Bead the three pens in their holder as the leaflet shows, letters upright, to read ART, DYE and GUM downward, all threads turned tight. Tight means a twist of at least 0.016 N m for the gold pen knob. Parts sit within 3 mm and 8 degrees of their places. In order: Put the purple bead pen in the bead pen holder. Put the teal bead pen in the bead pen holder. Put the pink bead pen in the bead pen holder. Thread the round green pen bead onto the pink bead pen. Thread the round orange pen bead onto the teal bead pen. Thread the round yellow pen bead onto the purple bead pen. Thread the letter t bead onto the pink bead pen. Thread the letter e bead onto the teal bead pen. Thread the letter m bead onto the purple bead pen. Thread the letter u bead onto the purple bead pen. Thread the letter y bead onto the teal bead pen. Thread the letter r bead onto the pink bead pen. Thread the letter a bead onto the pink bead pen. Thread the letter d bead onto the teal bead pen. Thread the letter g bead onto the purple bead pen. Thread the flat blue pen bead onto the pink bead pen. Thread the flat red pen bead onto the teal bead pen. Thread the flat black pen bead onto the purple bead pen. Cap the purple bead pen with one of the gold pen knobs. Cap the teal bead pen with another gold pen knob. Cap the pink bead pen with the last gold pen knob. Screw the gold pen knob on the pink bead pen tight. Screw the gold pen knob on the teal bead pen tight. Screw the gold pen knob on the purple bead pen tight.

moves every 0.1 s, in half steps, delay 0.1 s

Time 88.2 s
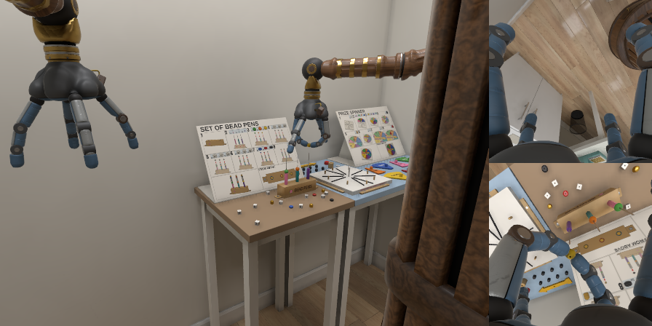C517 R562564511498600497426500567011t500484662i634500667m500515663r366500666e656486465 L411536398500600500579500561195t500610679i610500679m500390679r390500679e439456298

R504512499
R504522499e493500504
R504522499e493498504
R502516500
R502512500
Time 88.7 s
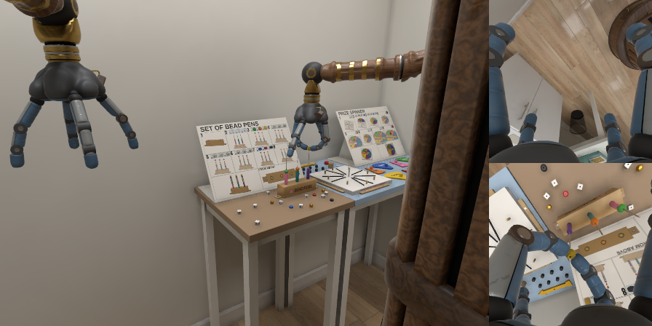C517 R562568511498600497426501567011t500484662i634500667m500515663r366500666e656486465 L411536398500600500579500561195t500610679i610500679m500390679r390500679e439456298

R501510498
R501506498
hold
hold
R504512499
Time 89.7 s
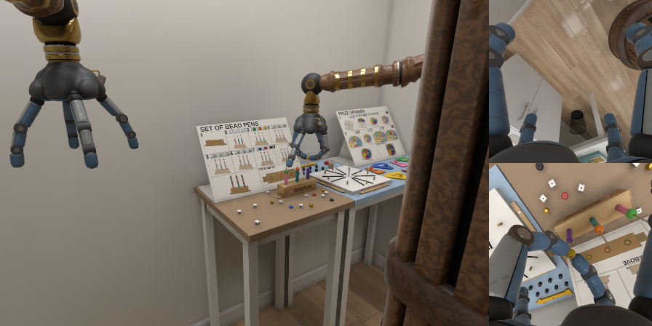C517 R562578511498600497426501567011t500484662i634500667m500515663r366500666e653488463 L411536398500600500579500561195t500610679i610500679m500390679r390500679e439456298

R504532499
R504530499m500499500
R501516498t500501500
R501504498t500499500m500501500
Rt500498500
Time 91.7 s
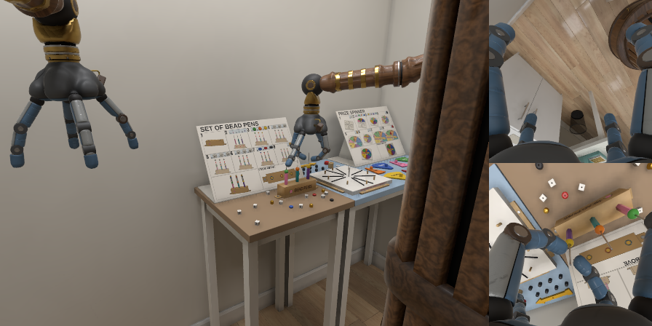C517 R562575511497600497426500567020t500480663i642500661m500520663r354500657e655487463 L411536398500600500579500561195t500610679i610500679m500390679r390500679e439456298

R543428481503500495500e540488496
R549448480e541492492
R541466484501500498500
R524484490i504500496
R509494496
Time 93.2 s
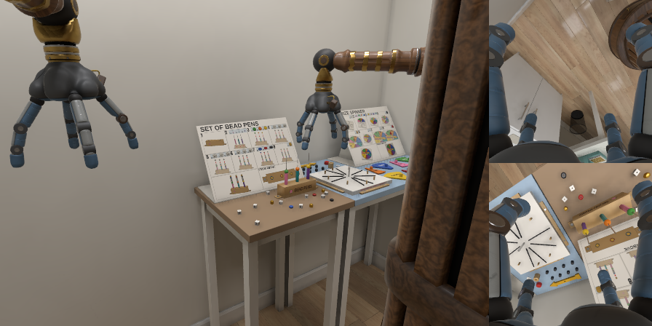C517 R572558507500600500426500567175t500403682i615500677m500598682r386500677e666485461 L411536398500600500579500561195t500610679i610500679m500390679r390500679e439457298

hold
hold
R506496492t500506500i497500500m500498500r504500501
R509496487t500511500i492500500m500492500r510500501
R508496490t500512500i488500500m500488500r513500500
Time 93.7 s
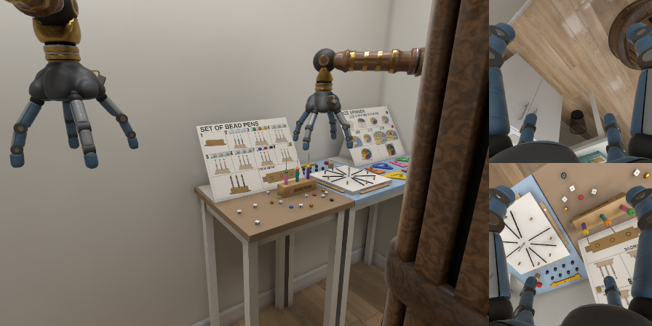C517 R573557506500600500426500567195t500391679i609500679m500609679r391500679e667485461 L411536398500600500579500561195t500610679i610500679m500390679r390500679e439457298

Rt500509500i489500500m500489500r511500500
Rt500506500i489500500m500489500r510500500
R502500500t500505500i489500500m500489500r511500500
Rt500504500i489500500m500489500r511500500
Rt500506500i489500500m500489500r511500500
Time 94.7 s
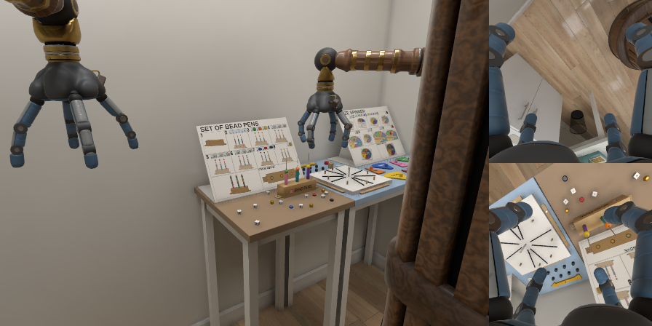C517 R573557505500600500426500567139t500417679i575500679m500575679r425500679e667485460 L411536398500600500579500561195t500610679i610500679m500390679r390500679e439457298

Rt500509500i488500500m500488500r512500500e479528472
Rt500509500i488500500m500488500r512500500e479526472
Rt500510500i488500500m500488500r512500500
Rt500511500i488500500m500487500r513500500
Rt500512500i487500500m500487500r513500500
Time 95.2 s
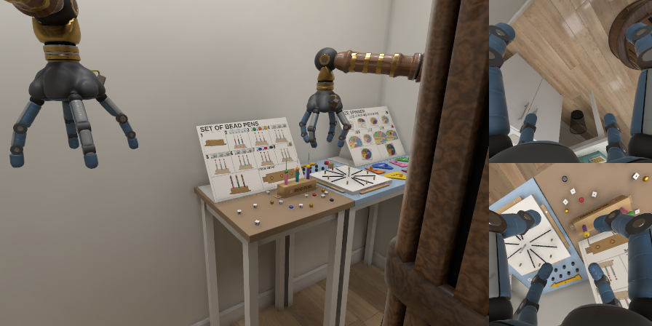C517 R573557505500600500426500567107t500431679i557500679m500558679r442500679e664491454 L411536398500600500579500561195t500610679i610500679m500390679r390500679e439457298

Rt500513500i487500500m500487500r513500500
Rt500513500i487500500m500487500r513500500
Rt500513500i487500500m500487500r513500500
Rt500513500i487500500m500487500r513500500
Rt500513499i487500499m500486499r513500499
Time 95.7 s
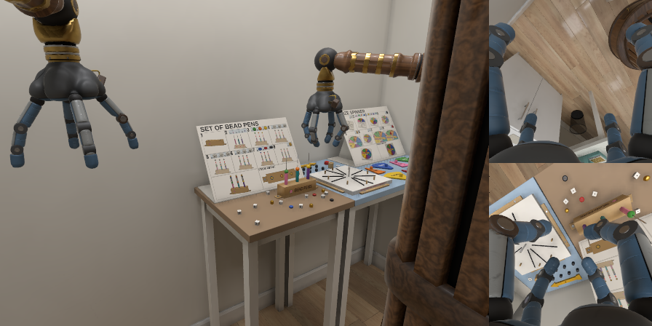C517 R573557505500600500426500567069t500450679i539500679m500539679r461500679e664491454 L411536398500600500579500561195t500610679i610500679m500390679r390500679e439457298

Rt500514499i487500499m500486499r514500499
Rt500513499i492500499m500492499r508500499
R493494498502500500500t500512500i495500500m500494500r505500500
R474486494506502501500t500511500i496500500m500496500r504500500
R450486488510504500500t500500499i497500499m500497499r504500499
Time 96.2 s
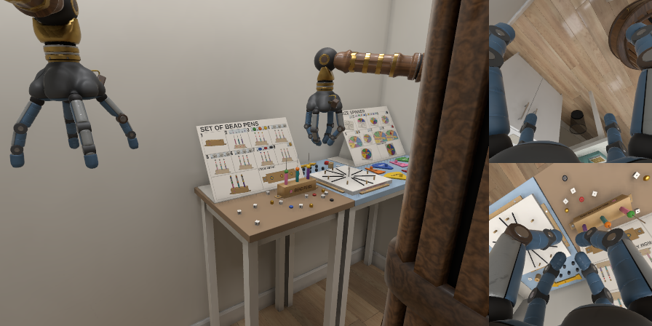C517 R572557505500600500426500567033t500471679i524500679m500523679r476500679e663491454 L411536398500600500579500561195t500610679i610500679m500390679r390500679e439457298

R424498484516504500500t500503498i490500496m500490496r510500496
R407508482520504499500t500504500i499500500m500499500r501500500
R403510481523504501500t500503500i498500499m500498499r502500499
R405510480521504501500t500505498i495500497m500495497r505500497
R405510480521506501500t500501500i502500501m500502501r498500501e425502512
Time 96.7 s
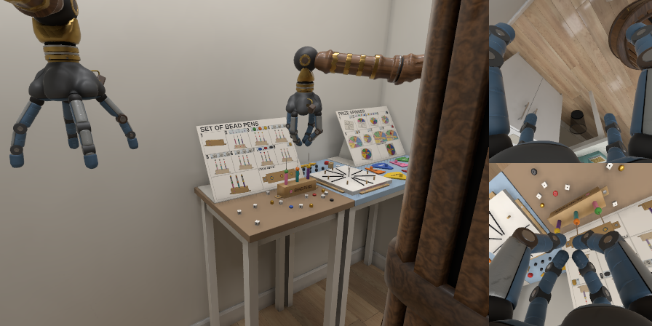C517 R551557502501599515429491569020t500478678i518500677m500518678r482500678e649493456 L411536398500600500579500561195t500610679i610500679m500390679r390500679e439457298

R407516482523504503500t500501500i499500500m500499500r501500500e423498513
R409530483523504503500t500503499i496500498m500496498r504500498e421498507
R424548486519504502500t500499501i503500502m500503502r497500502e428500499
R446570489513502503500t500499501i501500501m500501501r499500501e444504491
R469586493t500502499i498500499m500497499r503500499e461508485
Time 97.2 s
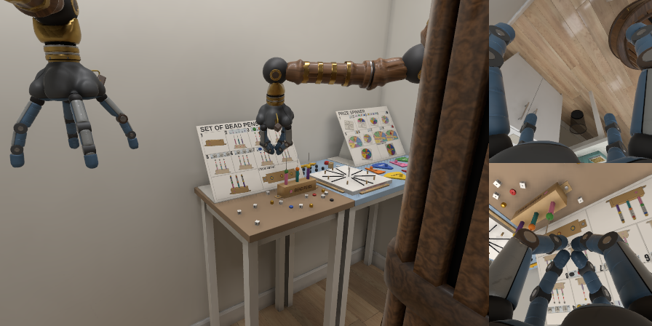C517 R526564498503595532432478570014t500481677i515500676m500514676r485500676e627493459 L411536398500600500579500561195t500610679i610500679m500390679r390500679e439456298

R491594496505500503500t500500501i503500501m500503501r497500501e475510481
R502588500e482508484
R506570499
R504546499
R504520501i501500501
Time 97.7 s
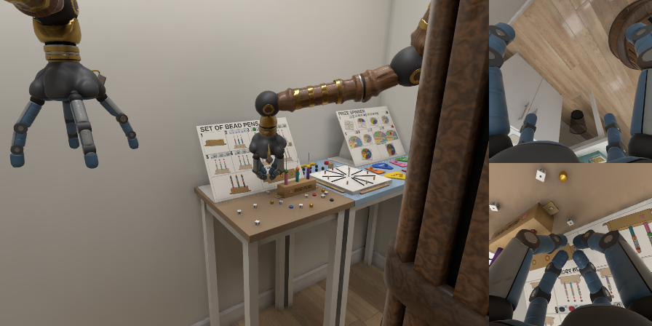C517 R521587497503593536433475570020t500479679i519500678m500519678r481500678e619495454 L411536398500600500579500561195t500610679i610500679m500390679r390500679e439457298

hold
hold
hold
R504518501
R503536503
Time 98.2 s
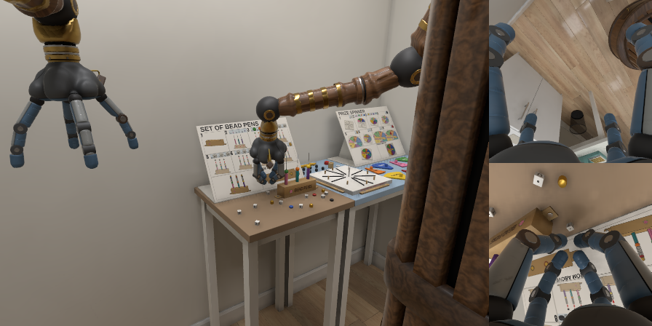C517 R521590497502593536433475569020t500479679i521500679m500520678r480500678e619496454 L411536398500600500579500561195t500610679i610500679m500390679r390500679e439457298

R503542503
R503538503
R503532503
R502522501
R502518501
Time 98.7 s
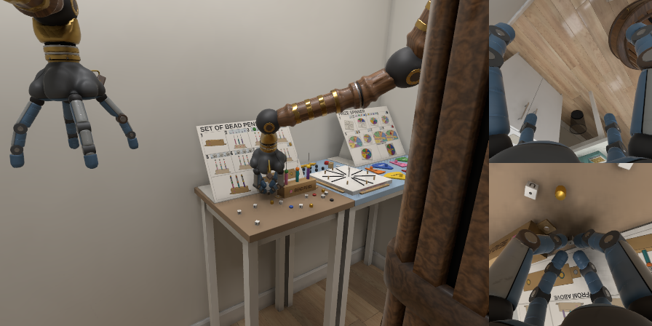C517 R522600499502593536433475570020t500479679i521500679m500520678r480500678e615496452 L411536398500600500579500561195t500610679i610500679m500390679r390500679e439457298

R504516501
R504508501
Rt500500501i498499500m500498500r502500500
R502506501t500502502i496499501m500496501r504500501
R502506501
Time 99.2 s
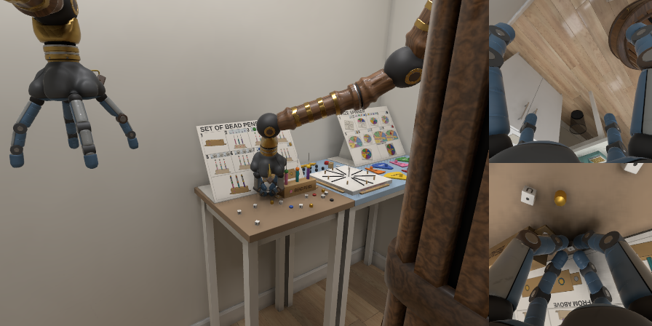C517 R522603499502593536433475569018t500482677i519501678m500520678r480500678e614496452 L411536398500600500579500561195t500610679i610500679m500390679r390500679e439457298

Rt500502502i497499501m500495500r505500500
Rt500502501i496499500m500494499r506500499
Ri496499500m500498499r506500499
Rt500499501i500499500m500498499r502500499
Rt500500499i498499498m500495497r504500497
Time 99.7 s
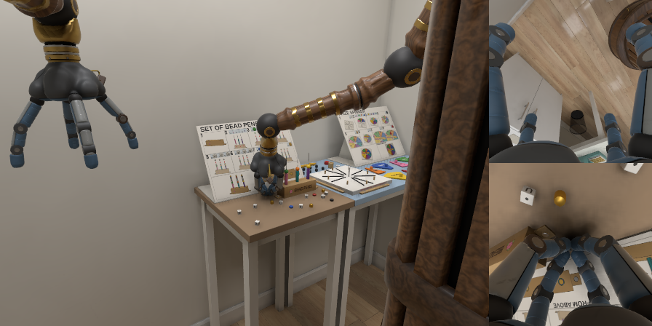C517 R522603499502593536433475569008t500488678i513501679m500515680r485500680e614496452 L411536398500600500579500561195t500610679i610500679m500390679r390500679e439457298

hold
hold
Ri498500499m500496498
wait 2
R498502490488498501500t500502500i495500498m500493497r507499497e491490515
R494500483474498502500t500503499i494500497m500492496
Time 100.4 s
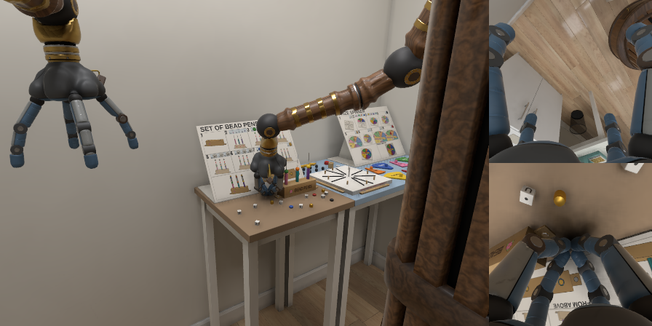C517 R522603499502593536433475569007t500488677i513500678m500515679r486500679e614496452 L411536398500600500579500561195t500610679i610500679m500390679r390500679e439457298

R490500478467500502500r508499496
R489502474465500500500t500504498
R489504474466500502500
R491504473467500502500t500503499i496500498m500494498r505499498
R496504483478500501500t500501499i498500499m500498499r502500499
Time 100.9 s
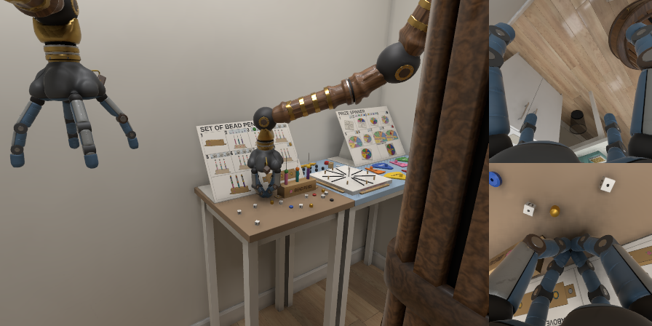C517 R519603493501600509433493574007t500488678i513500678m501514679r486500679e610492456 L411536398500600500579500561195t500610679i610500679m500390679r390500679e439457298

R500504492t500499500i501500500m500501500r499500500
Rm500502500r499500500
Rt500498500i502500500m499502500r498500500
Rt500498500i503500500m499503500r498500500
Rt500496500i504500500m500504500r496500500
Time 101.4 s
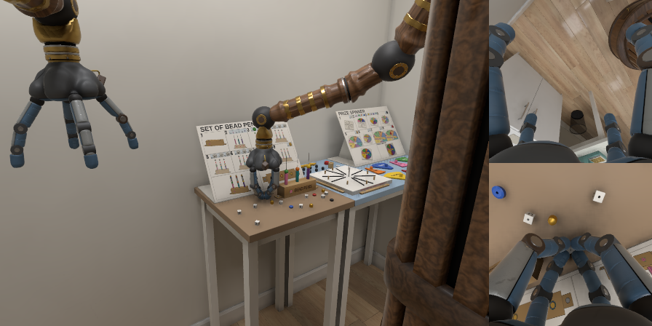C517 R518604491500600500433500574010t500486678i514500678m501516679r484500679e607491457 L411536398500600500579500561195t500610679i610500679m500390679r390500679e439457298

Rm500505500r496500500
Rr495500500
Rr498500500
Rm500500501
Rm500499500r501500500
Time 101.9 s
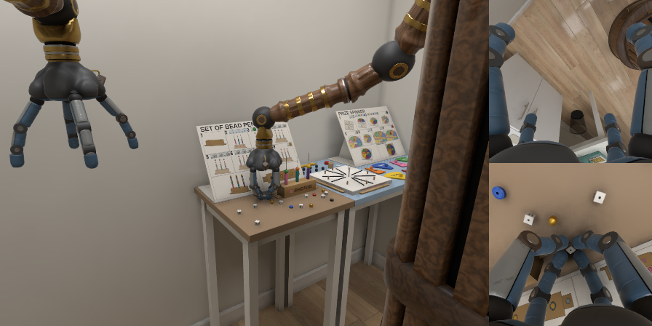C517 R518604491500600500433500574019t500482678i518500678m500520679r480500679e607491457 L411536398500600500579500561195t500610679i610500679m500390679r390500679e439457298

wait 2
R501500498
R501502498t500502500i498500500m500498500r502500500
Rt500504500i496500500m500496500r504500500
R503502497
Rt500504500i496500500m500496500r504500500
Rt500504500i496500500m500496500r504500500
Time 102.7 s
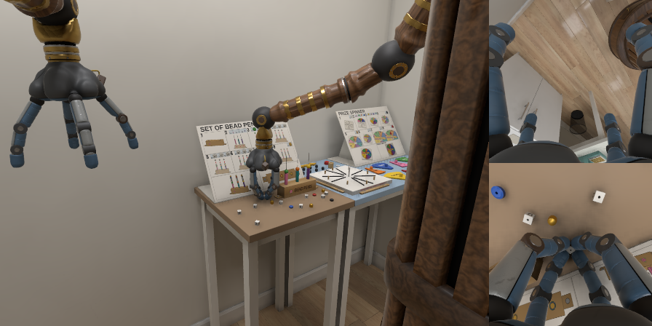C517 R518604491500600500433500574011t500485678i515500678m500516678r484500679e607491457 L411536398500600500579500561195t500610679i610500679m500390679r390500679e439457298

Rt500502500i496500500m500498500r504500500
Rt500501499i498500499m500498499r502500499
Rt500504497i494500496m500493496r507500496
Ri493500495m500492495r507500495
Rm500493496
Rr506500497
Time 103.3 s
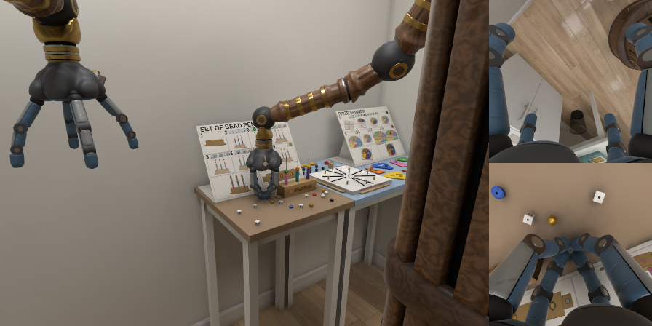C517 R518604491500600500433500574008t500487678i513500678m500514678r486500678e607491457 L411536398500600500579500561195t500610679i610500679m500390679r390500679e439457298

Ri494500497m500494497
hold
R504498499
R504476499
R501450498
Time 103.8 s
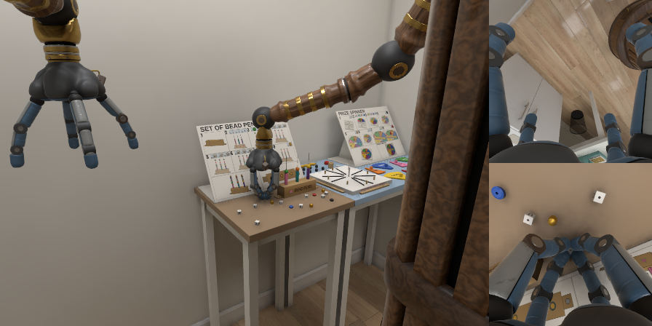C517 R518604491500600500433500574008t500487678i513500678m500514678r486500678e607491457 L411536398500600500579500561195t500610679i610500679m500390679r390500679e439457298

R504432499e524494515
R504422499e523492519
R504418501e519492518
R506418501e516492515
R515418502500504498500e522492513
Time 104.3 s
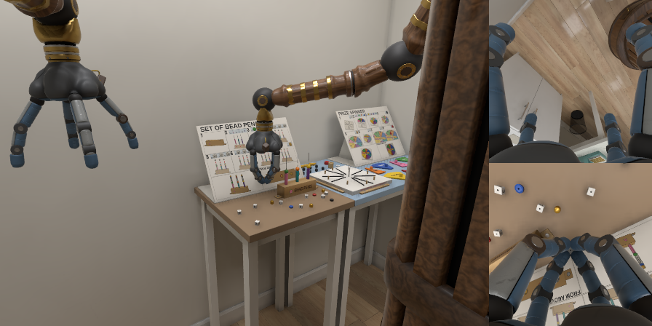C517 R518586491500600500432500574008t500487678i513500678m500514678r486500678e615491460 L411536398500600500579500561195t500610679i610500679m500390679r390500679e439457298

R526420506500506498500e528496512
R542424512498508499500e537500507
R558430517498512499500e544502502
R568438518500514498500e549504496
R571448520500514498500e548504494
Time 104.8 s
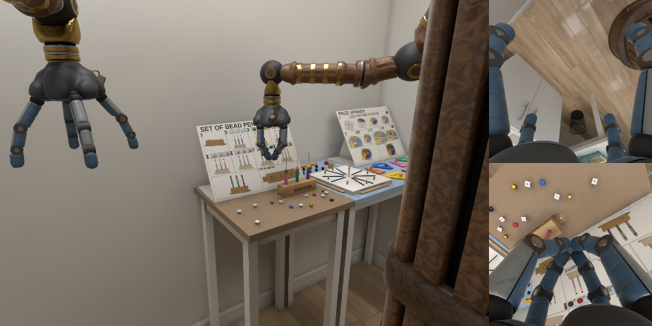C517 R526565493499600500437500578008t500487678i513500678m500514678r486500678e626492461 L411536398500600500579500561195t500610679i610500679m500390679r390500679e439457298

R557472515500512498500e535504493
R539494509500508498500
R519502503500504498500
R509500502
hold
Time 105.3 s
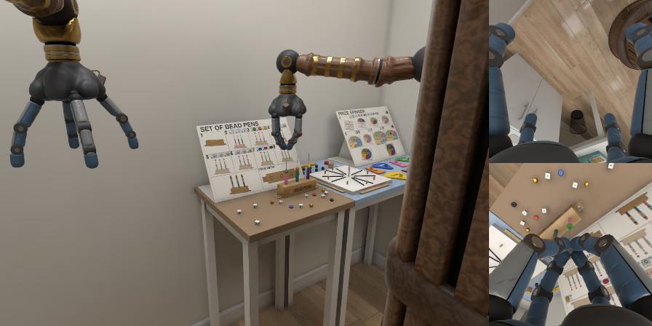C517 R538559497500600500445500583008t500487678i513500678m500514678r486500678e636494458 L411536398500600500579500561195t500610679i610500679m500390679r390500679e439457298

hold
hold
R504514499
R503528497
R501528498
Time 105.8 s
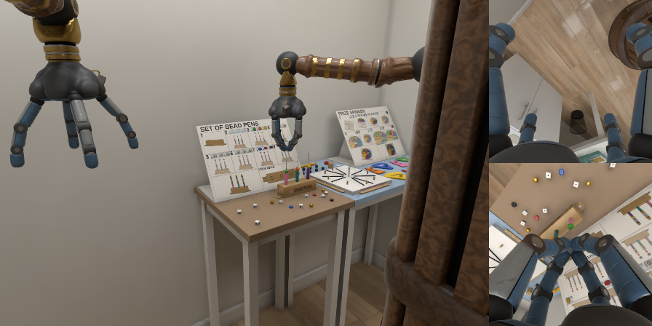C517 R539561497500600500445500583008t500487678i513500678m500514678r486500678e636494458 L411536398500600500579500561195t500610679i610500679m500390679r390500679e439456298

R502522500
R502516500
R503512497
R503506497
R504502499
